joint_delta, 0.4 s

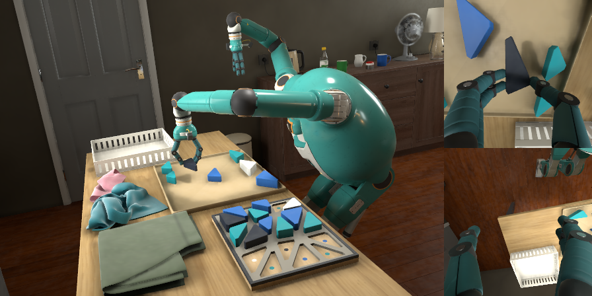R joints 84 131 -15 108 -44 115 120, 299 -401 1093, 0 0 -100, 0 100 0, 126, tips 0 -75 146, 12 74 147, -12 74 147. L joints 129 43 -89 71 -76 85 63, 608 55 832, 1 0 -100, 99 14 1, 36, tips 0 27 145, 12 -26 147, -12 -26 147. Torso joints 320. Base. Camera 658 1480 1361, -12 -94 -33, -98 16 -9

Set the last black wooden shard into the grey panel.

Ri500500500m500500500 L487645509648492499454485t500491498i500506498m500506498 B500500500
